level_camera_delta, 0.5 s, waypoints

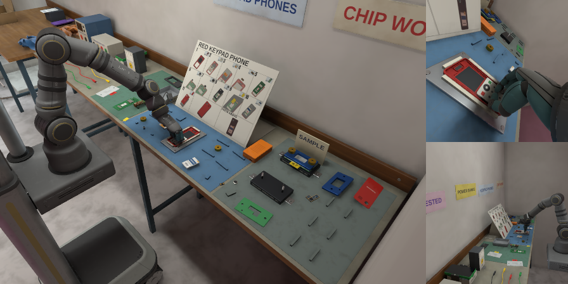R -129 692 858, 8 99 7, 68 0 -73, 0, tips 15 31 90, 15 47 92, 5 37 62. Base. Camera 704, 1 63 78, 100 -1 0

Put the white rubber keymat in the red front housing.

R496474496500500500501t500500500i500500500m500499501 B500500500
